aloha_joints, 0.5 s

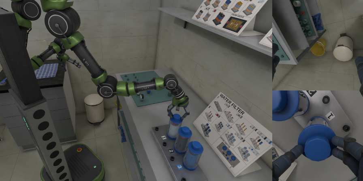R joints 50 22 83 -11 -66 -163, 446 -682 205, 0 0 -100, -42 91 0, 48, tips 0 -33 145, 12 32 146, -12 32 146. L joints 6 -32 144 -23 -109 -64, 301 254 237, 41 -17 -90, -51 78 -37, 126, tips 0 75 145, 12 -74 147, -12 -74 147. Torso joints 828. Base. Camera -281 -987 883, 62 55 -56, 68 -73 4
[0.106, -0.556, 2.508, -0.401, -1.899, -1.110, 1.00, 0.000, 0.075, 0.145, 0.012, -0.074, 0.147, -0.012, -0.074, 0.147, 0.866, 0.390, 1.442, -0.194, -1.156, -2.849, 0.38, 0.000, -0.033, 0.145, 0.012, 0.032, 0.146, -0.012, 0.032, 0.146, 0.828, 0.000, 0.000, 0.000]

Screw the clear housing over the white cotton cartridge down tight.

[0.106, -0.556, 2.508, -0.401, -1.899, -1.109, 1.00, 0.000, 0.075, 0.145, 0.012, -0.074, 0.147, -0.012, -0.074, 0.147, 0.868, 0.387, 1.447, -0.186, -1.150, -2.862, 0.32, 0.000, -0.029, 0.145, 0.012, 0.028, 0.146, -0.012, 0.028, 0.146, 0.828, 0.000, 0.000, 0.000]
